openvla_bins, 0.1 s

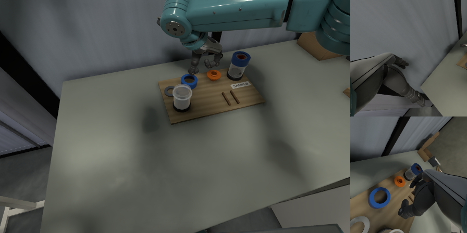R 93 -147 526, 0 58 81, 88 -39 27, 25, tips 16 19 107, 16 74 108, 6 44 75. L -280 -268 209, 0 57 82, 7 82 -57, 96, tips 15 12 123, 21 -106 124, 4 -106 125. Camera 1280, 0 -57 -82

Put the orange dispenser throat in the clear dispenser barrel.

135 125 135 127 117 113 63 128 129 128 128 128 128 128 128 128 128 128 128 128 128 128 255 128 128 128 128 128 128 128 128 128
